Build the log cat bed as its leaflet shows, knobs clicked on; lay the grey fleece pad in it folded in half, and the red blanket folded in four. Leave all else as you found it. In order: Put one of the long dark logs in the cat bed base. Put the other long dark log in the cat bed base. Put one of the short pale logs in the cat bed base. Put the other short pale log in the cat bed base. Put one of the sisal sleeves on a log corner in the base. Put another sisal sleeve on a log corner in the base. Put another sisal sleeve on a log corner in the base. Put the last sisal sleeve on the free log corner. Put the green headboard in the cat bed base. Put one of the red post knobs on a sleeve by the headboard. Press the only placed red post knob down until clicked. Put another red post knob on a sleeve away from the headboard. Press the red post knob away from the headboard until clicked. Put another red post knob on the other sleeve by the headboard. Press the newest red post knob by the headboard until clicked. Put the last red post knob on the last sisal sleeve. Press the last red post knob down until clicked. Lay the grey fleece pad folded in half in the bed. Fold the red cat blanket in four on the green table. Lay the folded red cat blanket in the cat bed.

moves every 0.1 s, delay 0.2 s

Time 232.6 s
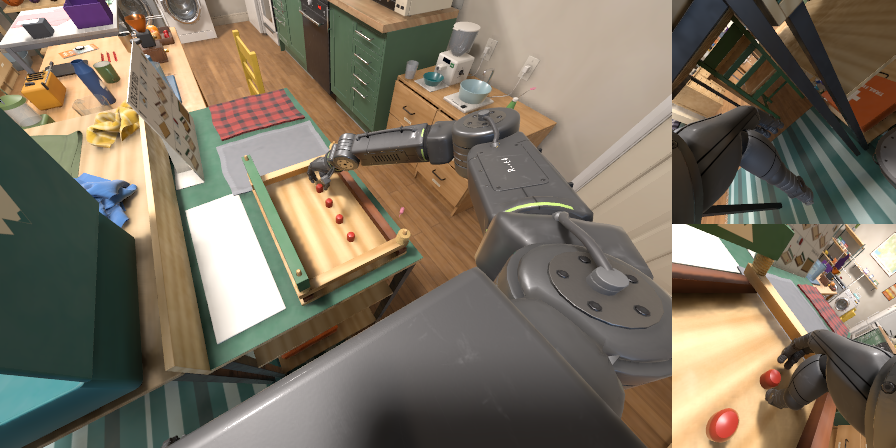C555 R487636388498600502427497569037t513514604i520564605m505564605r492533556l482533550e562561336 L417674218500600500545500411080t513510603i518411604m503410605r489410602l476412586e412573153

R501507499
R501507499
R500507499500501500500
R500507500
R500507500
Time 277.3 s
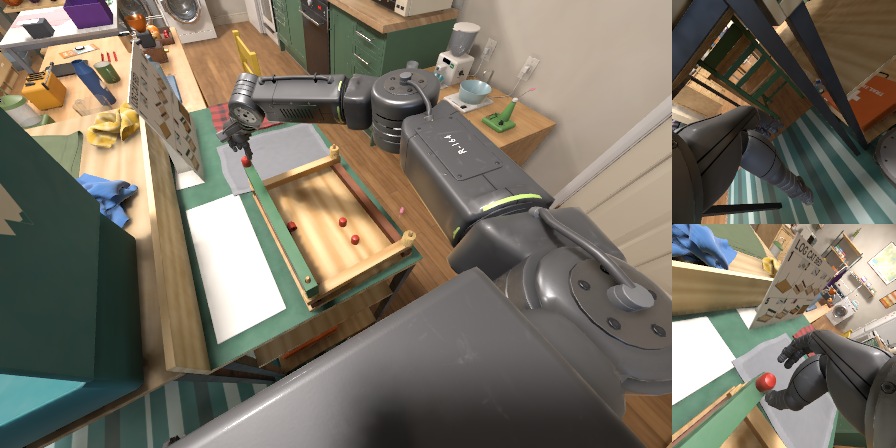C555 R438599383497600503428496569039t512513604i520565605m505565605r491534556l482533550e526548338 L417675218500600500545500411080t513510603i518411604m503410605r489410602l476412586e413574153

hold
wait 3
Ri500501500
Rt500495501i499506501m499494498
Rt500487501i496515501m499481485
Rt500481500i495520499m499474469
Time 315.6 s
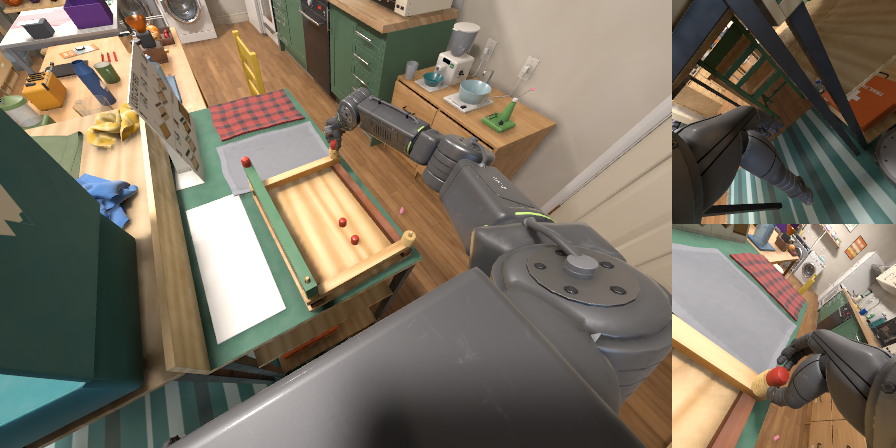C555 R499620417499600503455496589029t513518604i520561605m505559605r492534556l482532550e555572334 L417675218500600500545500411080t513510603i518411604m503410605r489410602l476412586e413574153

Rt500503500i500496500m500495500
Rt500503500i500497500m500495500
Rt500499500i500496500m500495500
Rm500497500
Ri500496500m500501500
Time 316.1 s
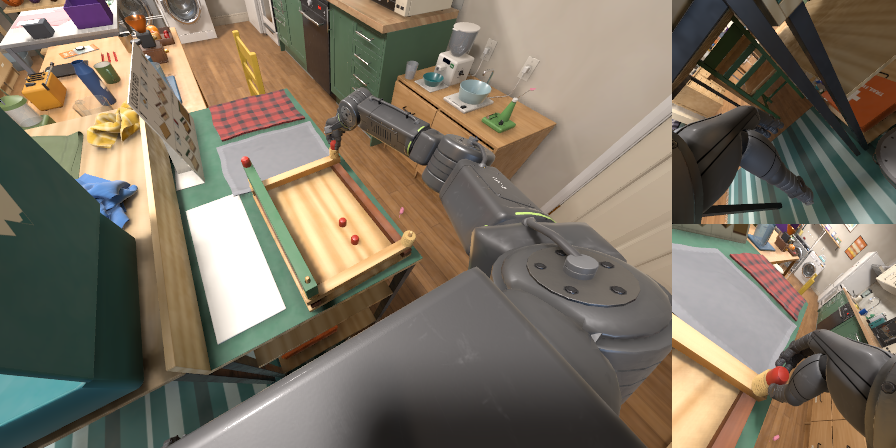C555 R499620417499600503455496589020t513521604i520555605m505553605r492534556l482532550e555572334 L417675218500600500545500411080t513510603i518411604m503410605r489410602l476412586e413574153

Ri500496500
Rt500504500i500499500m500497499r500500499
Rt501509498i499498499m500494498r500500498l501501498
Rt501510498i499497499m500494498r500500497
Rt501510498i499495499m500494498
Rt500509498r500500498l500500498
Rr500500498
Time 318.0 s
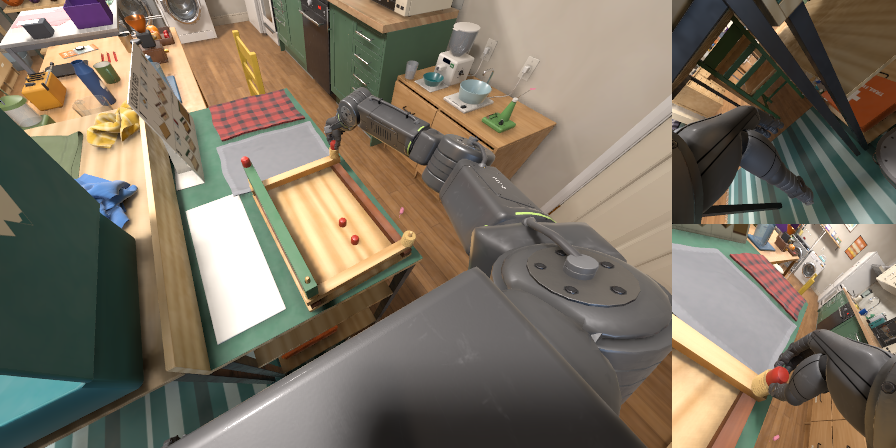C555 R499620417499600503455496589016t512522604i520552606m505551606r492535548l482535543e555572334 L417675218500600500545500411080t513510603i518411604m503410605r489410602l476412586e413574152

Rt501510497i500495498m500494497r499501499
Rt501512497i499494498m500493497
Rt501513497m500492497
Ri499494498
hold
hold
R500500499
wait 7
Rt500509498i499496499m500495498
Rt500503499i500499499m500498499
Rt500499500i500501500m500501500
Rt500499500i500501500m500501500
Rt500498500i500502500m500502500
Rt500498500i500503500m500502500
Rt500494500i500506500m500508499r500500501l500500501
Rt500493500i500509500m500513499r500499503l500499503
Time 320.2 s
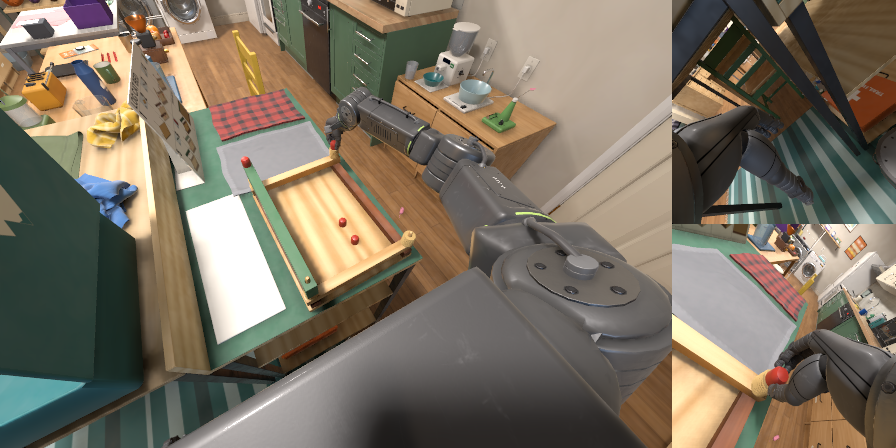C555 R499620417499600503456496589020t513520605i520554605m505552606r491536547l482535543e555572334 L417675218500600500545500411080t513510603i518411604m503410605r489410602l476412586e413574153

Rt500496500m500510499l501498505
Rr500498505l500499503
Rm500501500r500500503l501498503
Rr500500503l501499502
Rr500500502l501499502
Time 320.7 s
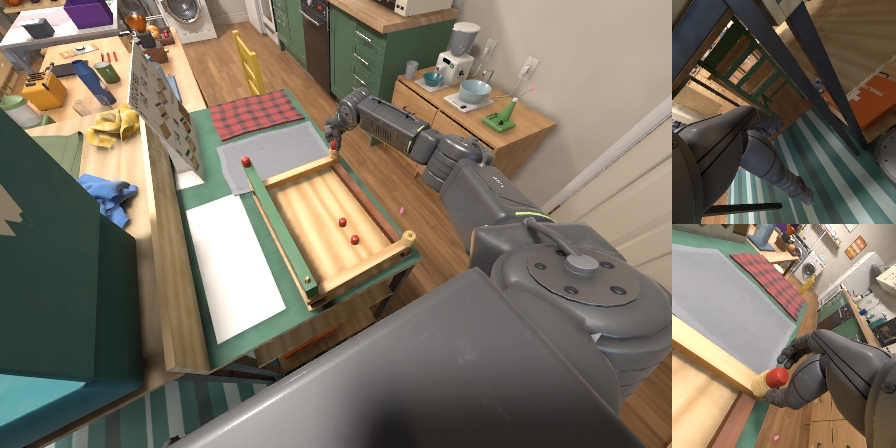C555 R499620417499600503455496589037t512514605i520564605m505564605r491535551l482533547e555572334 L417675218500600500545500411080t513510603i518411604m503410605r489410602l476412586e413574153

hold
Rr500500502l500500501
hold
Rr500500501
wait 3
R501497499e500495501 L501498499e497493500
R501491499e500489501 L501492499e497487500
R501484499e500481501 L501484499e497479500
R500477499e500475501 L500477499e497473500
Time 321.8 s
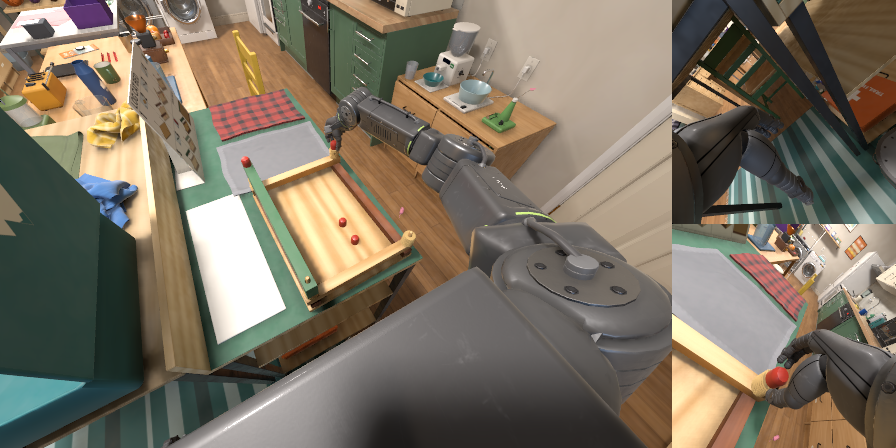C555 R499620417499600503455496589037t512514605i520564605m505565605r491534555l482532550e555572334 L417675218500600500545500411080t513510603i518411604m503410605r489410602l476412586e413574153

R500470499e501471501 L500471500e495467500
R500469500e501470501 L500470500e495466500
R501471500e501471501 L501472500e496468500
R501474500e500472501 L501475499e497470500
R501474499e500473500 L500475499e497470500
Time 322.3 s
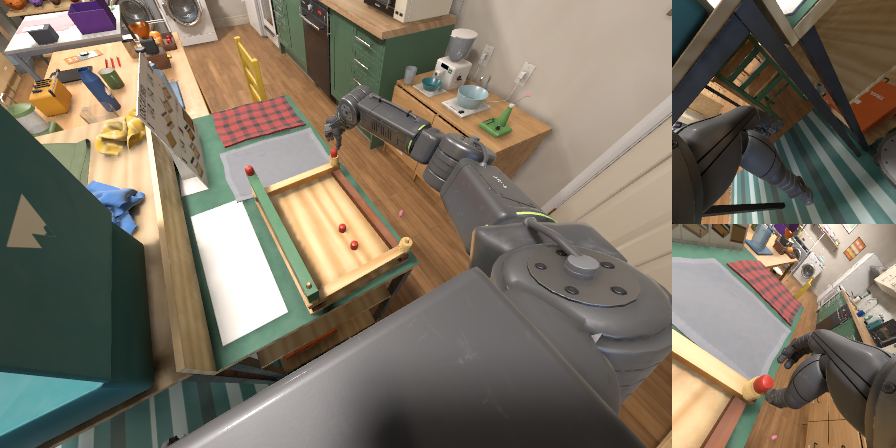C555 R499618417499600503455496589037t512514605i520564605m505565605r491534555l482532550e555572334 L417673218500600500545500411080t513510603i518411604m503410605r489410602l476412586e412573153

R500474499e500472500 L500475499e498470500
R500474499e500472500 L500475499e498470500
R500475499e500472501 L501475499e498470500
R501476499e500473501 L501477499e498472500
R501475499e500473501 L500476500e497471500
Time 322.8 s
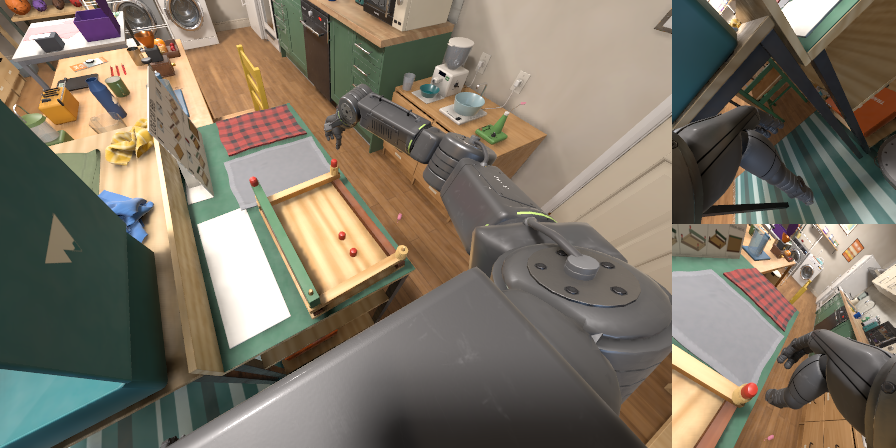C555 R499618417499600503455496589037t512514605i520564605m505565605r491534555l482532550e555572334 L417673218500600500545500411080t513510603i518411604m503410605r489410602l476412586e412572152

R501476499e500473500 L500477500e498472500
R501475499e500472501 L500475500e498470500
R500475499e500471501 L501475499e498470500
R501475499e500472501 L501476499e498471500
R501479500e499474500 L501480499e499474501
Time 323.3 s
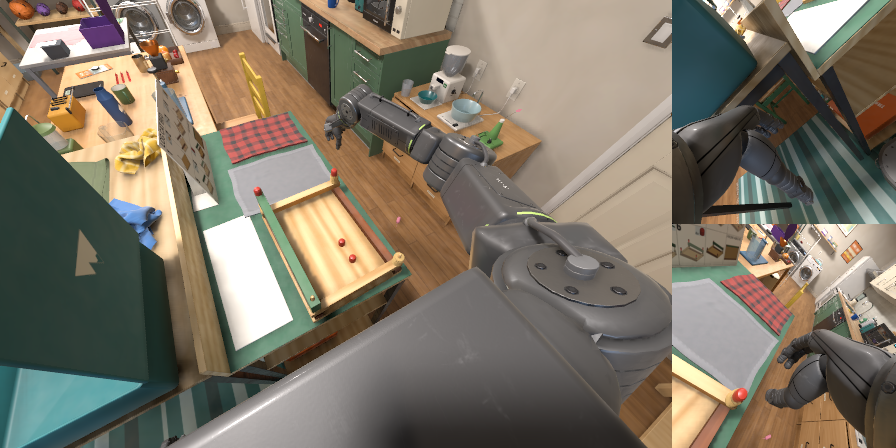C555 R499618417499600503455496589037t512514605i520564605m505565605r491534555l482532550e555572334 L417673218500600500545500411080t513510603i518411604m503410605r489410602l476412586e412573152

R501485500e498479500 L500486499e500480501
hold
hold
hold
hold
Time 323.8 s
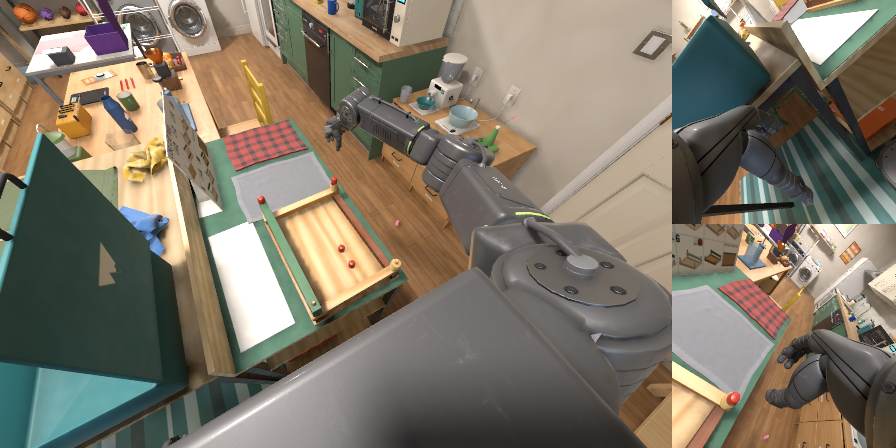C555 R499620417498600503456496589037t512514605i520564605m505565605r491534555l482532550e554572334 L417675218500600500545500411080t513510603i518411604m503410605r489410602l476412586e413574153

hold
R501502496500499500500
R501504493500497500500
R502509487500494500500
R502513483500492500500
R503518476500489500500
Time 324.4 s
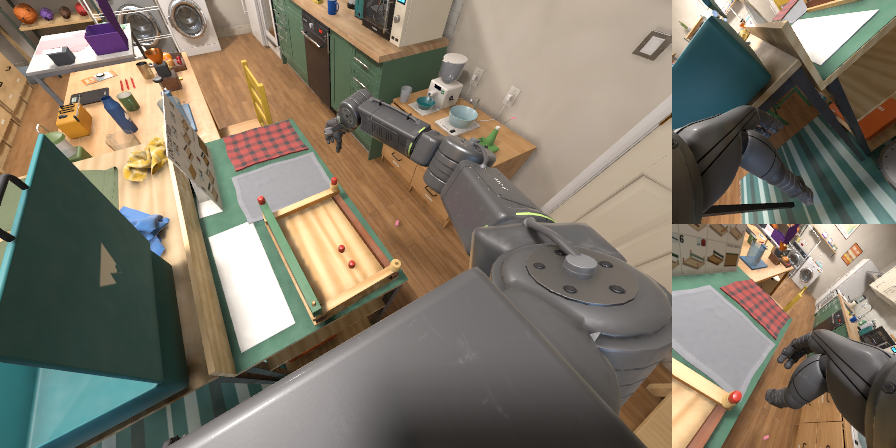C555 R499621416499600503454496589037t512514605i520564605m505565605r491534555l482532550e555573334 L417675218500600500545500411080t513510603i518411604m503410605r489410602l476412586e413574153

R504522471500487500500
R505527465500484500500
R505530461500482501500
R505532459500480501500
R505532458499480500500
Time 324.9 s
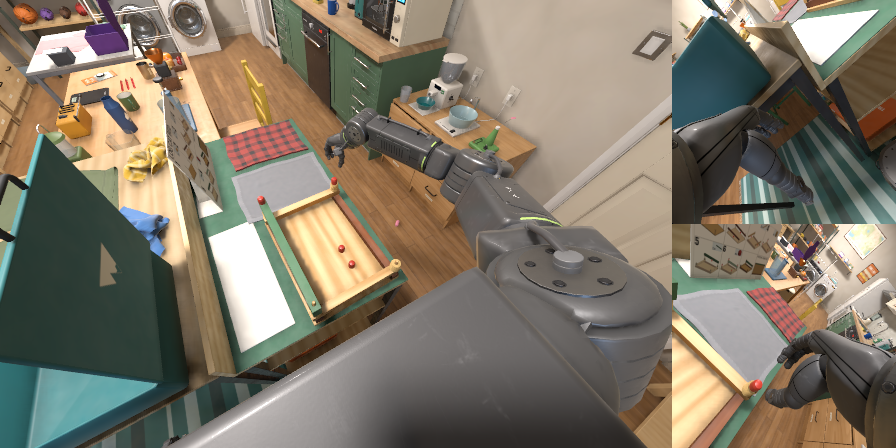C555 R500629404498600504439496579037t512514605i520564605m505565605r491534555l482532550e564577330 L417675218500600500545500411080t513510603i518411604m503410605r489410602l476412586e413574153

R505533458499480500500
R505533458499480500500
R505533458500480500500
R505533457500479500500
R505533457500480500500
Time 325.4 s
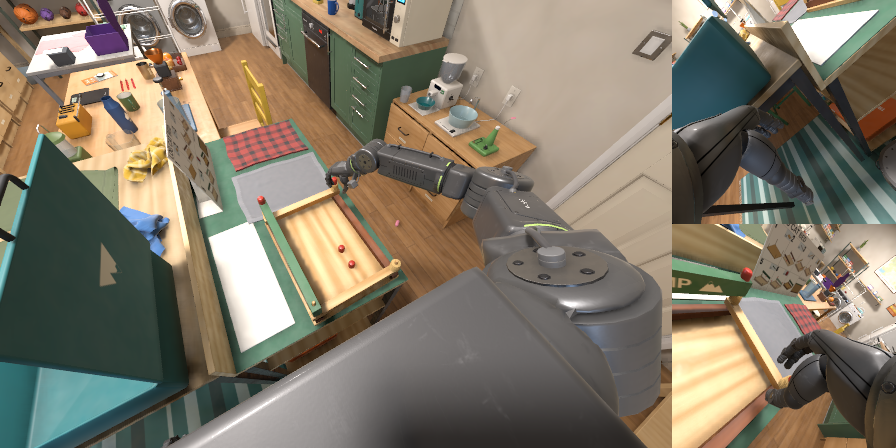C555 R502643387497600503418496558037t512514605i520564605m505565605r491534555l482532550e573581324 L417675218500600500545500411080t513510603i518411604m503410605r489410602l476412586e412574153

R505533458499480500500
R505533458499480500500e509505491
R505532459499480500500
R505531461500481500500
R504528465500483500500
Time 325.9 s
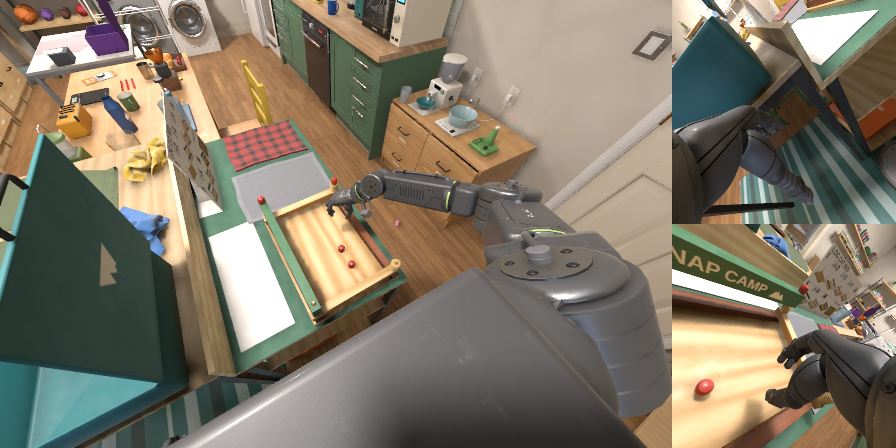C555 R503657369497600502405497531037t512514605i520564605m505565605r491534555l482532550e578585319 L417675218500600500545500411080t513510603i518411604m503410605r489410602l476412586e412574153

R504525471500485500500
R503522478499488500500
R502520485
R501520490500496500500
R501521495
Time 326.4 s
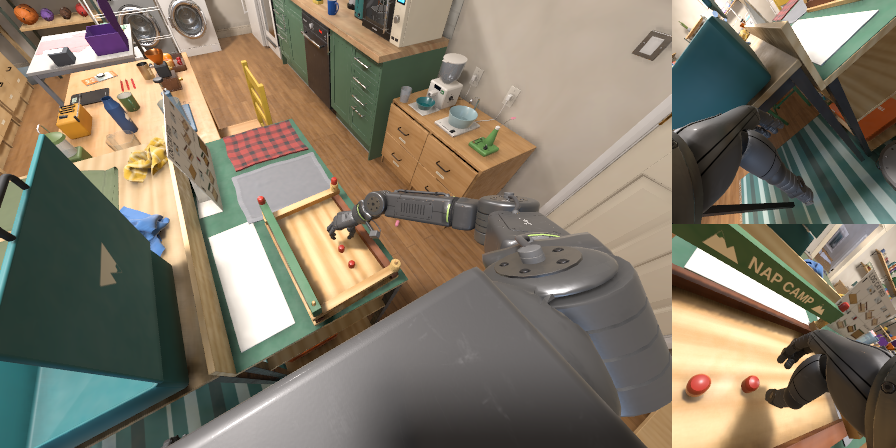C555 R505668356497600501400497508037t512514605i520564605m505565605r491534555l482532550e579590316 L417675218500600500545500411080t513510603i518411604m503410605r489410602l476412586e412574153

R501521497
R500519499
R501515500
R500510500
R501505500
